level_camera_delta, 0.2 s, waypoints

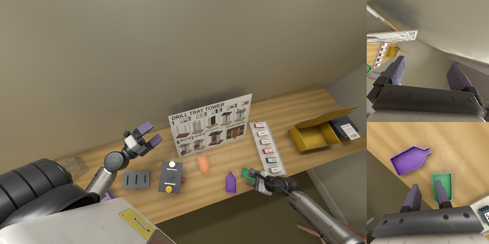R 351 798 6, -39 91 13, 34 0 94, 34. L -120 549 184, 76 -4 65, -21 -96 18, 94. Base. Camera 867, 0 92 39, 100 0 0

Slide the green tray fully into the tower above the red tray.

R552506500499505498500 L500500500 B500500500
